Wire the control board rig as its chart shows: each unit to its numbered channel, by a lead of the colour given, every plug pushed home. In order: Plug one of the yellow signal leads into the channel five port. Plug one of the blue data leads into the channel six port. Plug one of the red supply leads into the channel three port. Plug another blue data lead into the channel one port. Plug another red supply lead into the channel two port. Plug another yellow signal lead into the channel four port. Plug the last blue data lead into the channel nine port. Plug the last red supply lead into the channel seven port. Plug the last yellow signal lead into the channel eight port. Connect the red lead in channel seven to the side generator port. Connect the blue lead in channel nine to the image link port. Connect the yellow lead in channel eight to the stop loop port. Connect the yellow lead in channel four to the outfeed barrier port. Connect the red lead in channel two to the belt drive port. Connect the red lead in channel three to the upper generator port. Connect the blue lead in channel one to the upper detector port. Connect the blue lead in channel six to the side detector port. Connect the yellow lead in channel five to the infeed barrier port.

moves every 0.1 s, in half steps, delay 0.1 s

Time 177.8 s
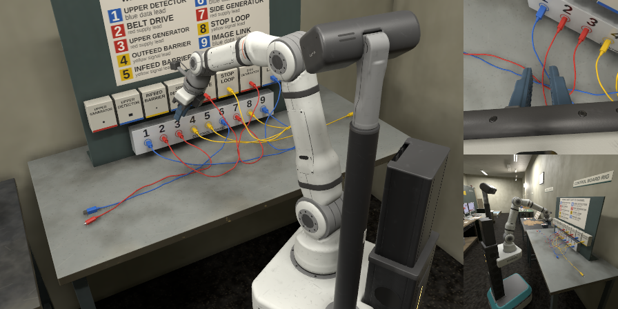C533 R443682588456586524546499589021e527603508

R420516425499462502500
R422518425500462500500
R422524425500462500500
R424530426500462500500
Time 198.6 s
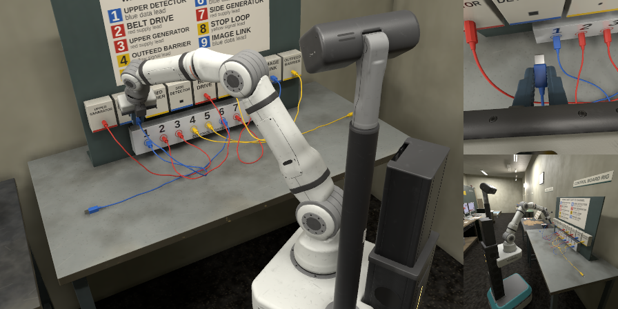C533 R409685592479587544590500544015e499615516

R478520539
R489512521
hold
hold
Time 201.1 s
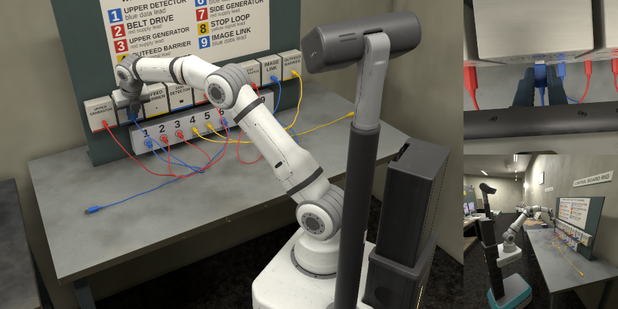C533 R402688606479590539589500546015e489629529

R492500516
hold
hold
R498500506
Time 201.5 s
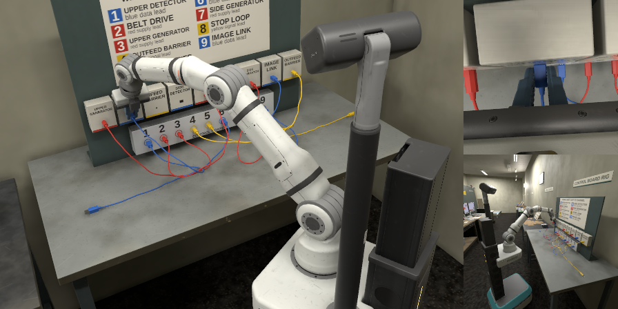C533 R401688607479590539589500546015e488630529

R503500499
R503500497
hold
hold
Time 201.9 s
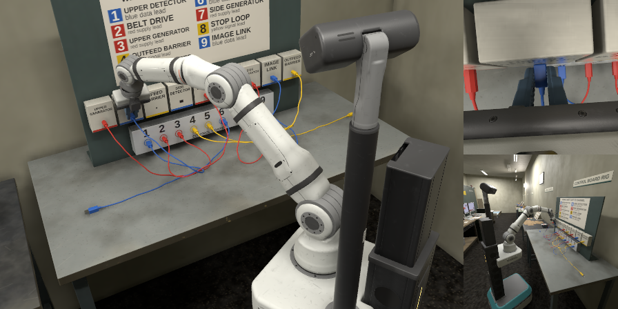C533 R401688607478589541589500546015e489628528

R501498498500500500500
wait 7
R501498498500500500510
R500498500500500500509
hold
hold
hold
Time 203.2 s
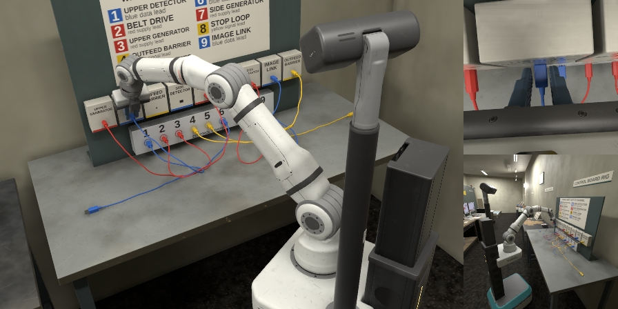C533 R401688607478589541589500546024e489628528

R505490491
R511474480499500497500
R520460465
R528456448
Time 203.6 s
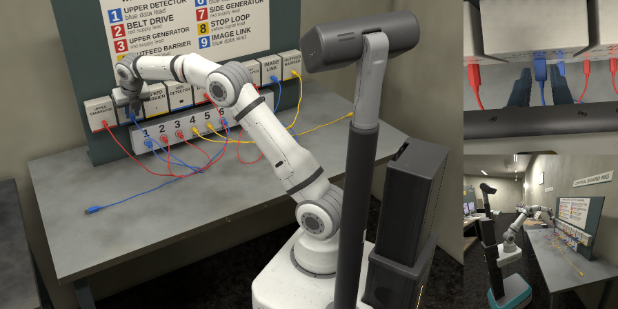C533 R403685604479589540589500546024e490627527

R530462434500492500500
R530470423500482500500
R518486422500472500500
R503500421501466503500
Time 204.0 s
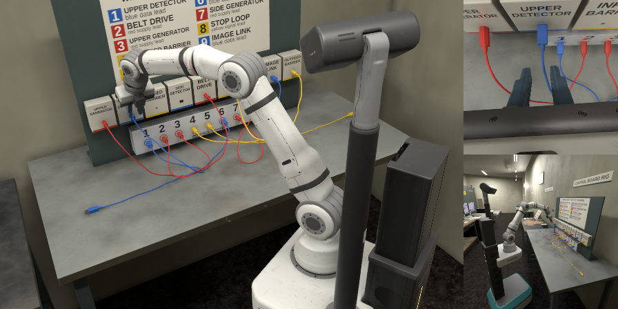C533 R408678590476589539584500554024e499617518

R486512423501462503500
R475518429500462500500
R468524430500462500500
R465528434500462500500
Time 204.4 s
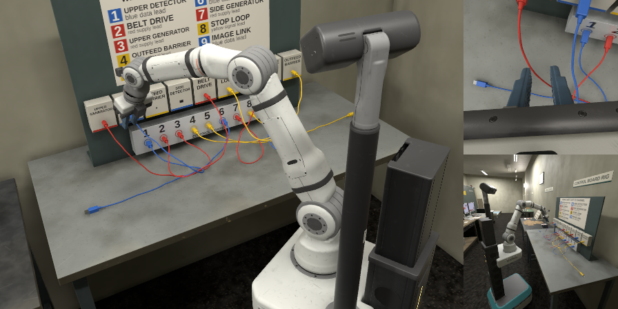C533 R405680575465588532567500574024e504611511

R463530435499460502500
R464534437499460502500
R465540440499462502500
R468546443499462502500
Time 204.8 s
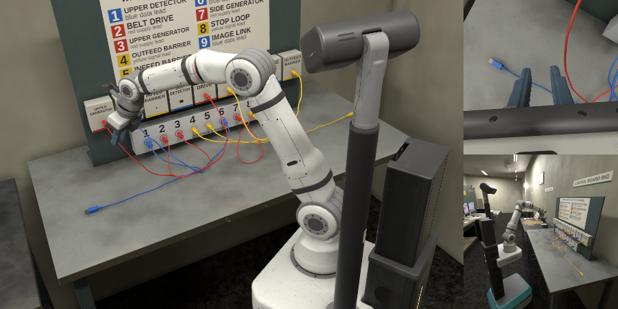C533 R398687561457588521544500590024e503611509

R470554452499462502500
R475562460499462502500
R476564465501462503500
R476566465501460503500
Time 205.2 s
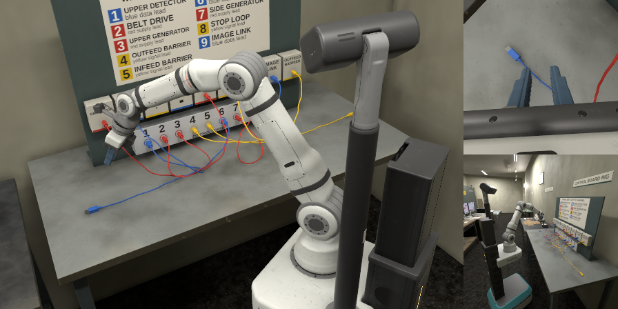C533 R392699552452587509518500598024e499613509

R472564465499460502500
R468562468499462502500
R470554471499466502500
R473548472499470502500
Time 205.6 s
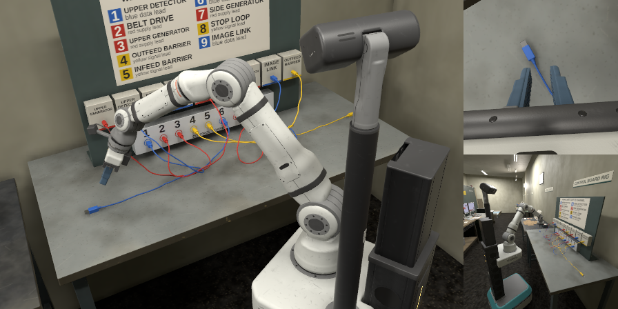C533 R386712545451587496491500600024e491619512

R476538477499476502500
R480532483500484500500
R487522487500492500500
hold
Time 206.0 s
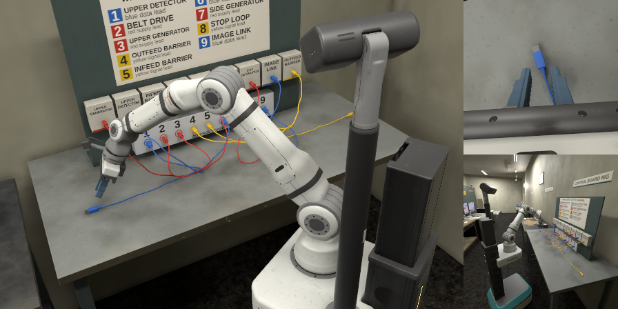C533 R381720541452587488476500597024e485624514

hold
hold
R500500500
R496508501500494500500
R492518499500486500500
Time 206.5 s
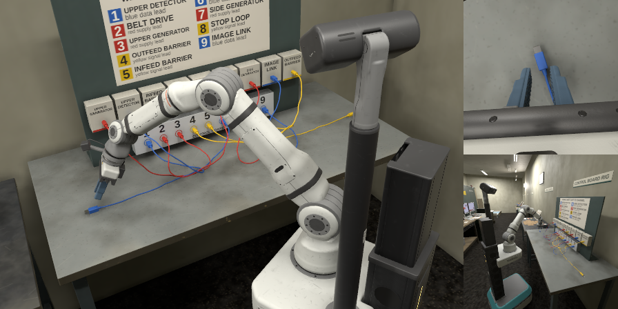C533 R381721540452587488476500597024e484625514

R489528501500480500500
R487532500500478500500
R486532497500476500500
R487532496500476500500
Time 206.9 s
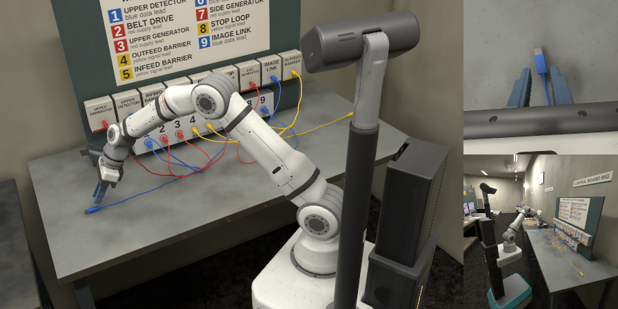C533 R379726540454587482464500593024e480630517

R487530494499484502500
R487526494499492502500
R489520494
R491516495
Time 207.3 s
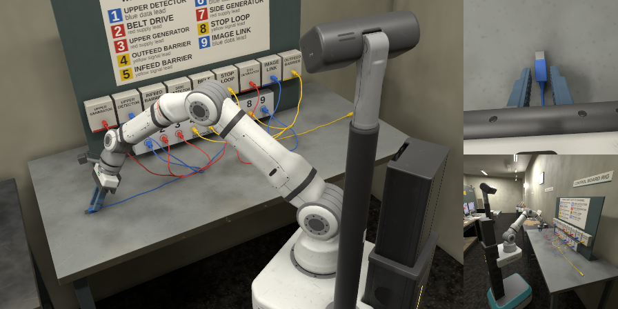C533 R376732539456586476453500588024e476636519

hold
hold
hold
R500500500500500500476
hold
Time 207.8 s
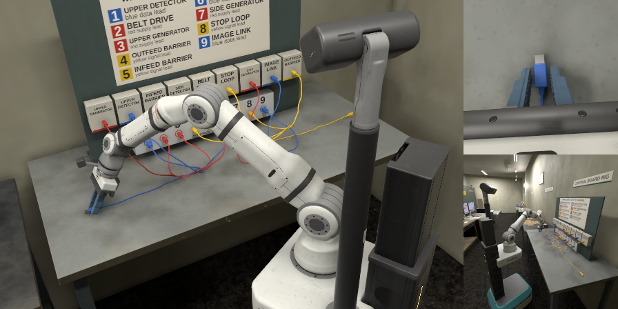C533 R375734538456586476453500588024e475637519

hold
hold
hold
hold
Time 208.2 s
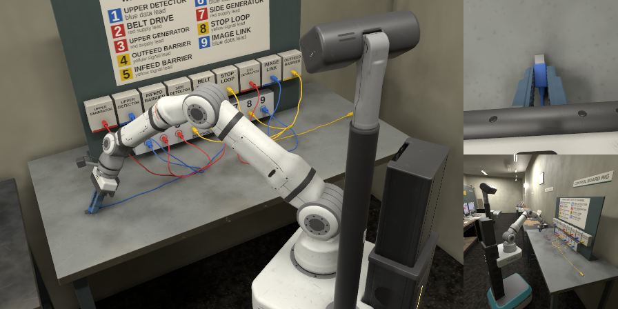C533 R375734538456586476453500588015e475637519

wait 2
R506480502
R511458506500502500500
R519432506500510500500
R528422503500520500500
R546420490500526500500
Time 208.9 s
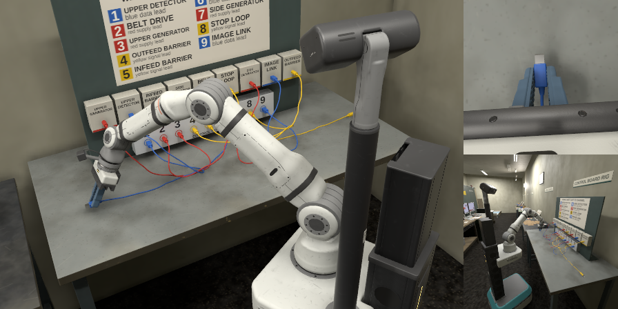C533 R377727539455586477455500589015e478632518

R566428473501528498500
R582450456501530498500
R590470450500530500500
R599482461500530500500
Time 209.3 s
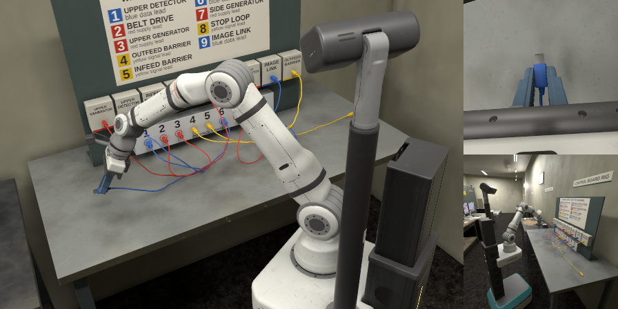C533 R390712535451586487474500596015e493617510

R605482482499530497500
R608480504499530497500
R608478525501530498500
R607478540501530498500
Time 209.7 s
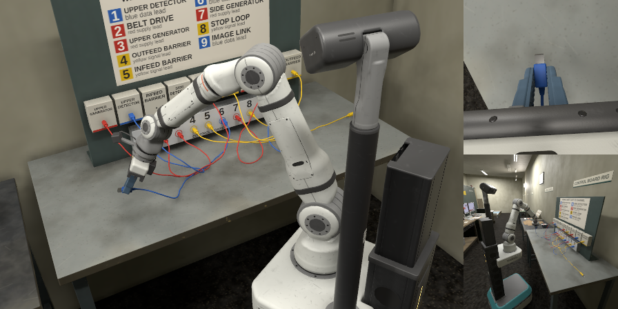C533 R411708530449586497495500600015e511606501

R604476547500532500500
R602476553500532500500
R602478553501530498500
R602478553501530498500
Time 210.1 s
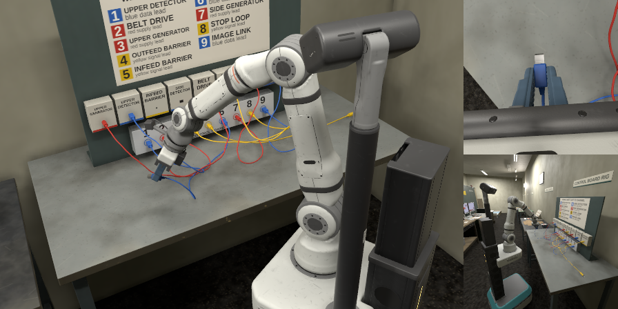C533 R432704539450586509517500598015e528600496

R602476553501532498500
R599474558501532498500
R592472566501532498500
R571468583501532498500
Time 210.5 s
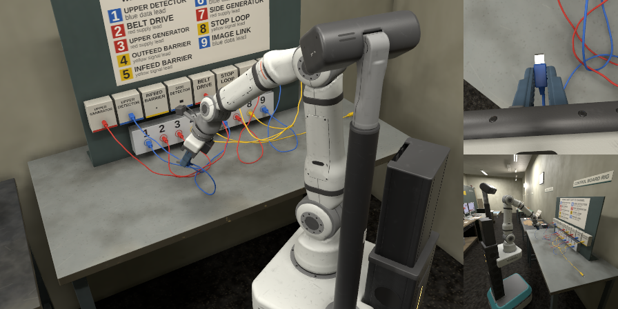C533 R453699550453586519538500592015e542598489

R549464599501530498500
R518464609501530498500
R494464612500532500500
R477464613500532500500
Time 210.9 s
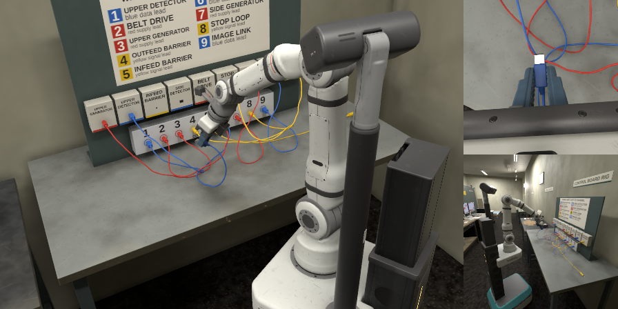C533 R464692568458586529557500582015e543598490

R470464610500532500500
R466468609503530499500
R466474609503530499500
R464488608502530501500
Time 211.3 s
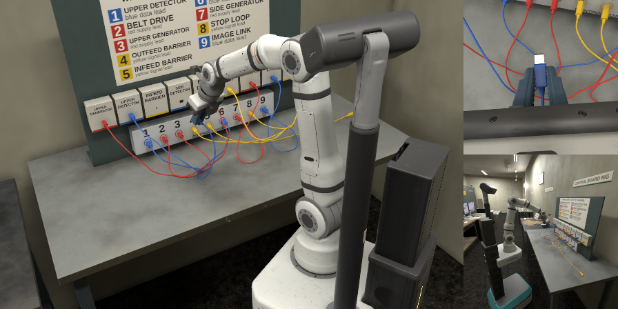C533 R458685591466587537574500567015e533600502

R463500604502530501500
R465514592502526501500
R468520576502520501500
R475524557
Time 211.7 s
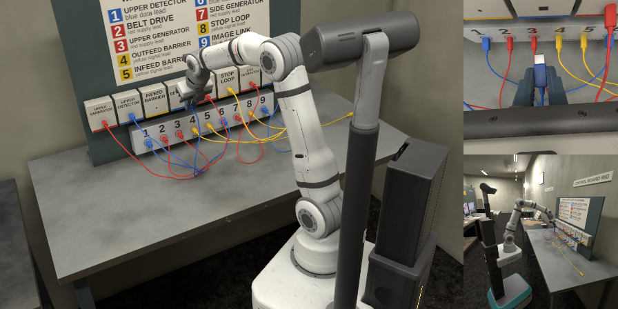C533 R451684612475586544586500550015e521607517

R480520540
R489512520
R496502505500500500500
hold
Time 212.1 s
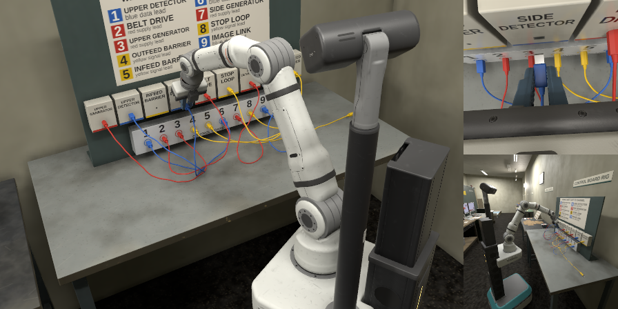C533 R446688621476586545588500547015e516611525

hold
hold
R499500502
R497500508498500499500
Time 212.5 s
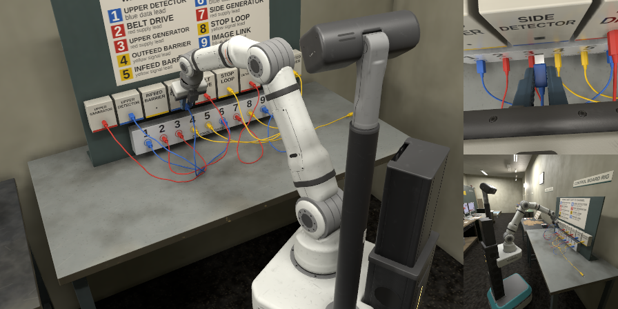C533 R446688621477586545589500547015e516611525

R496500511
R496500511498500499500
R497500509498500499500
R497498509498500499500
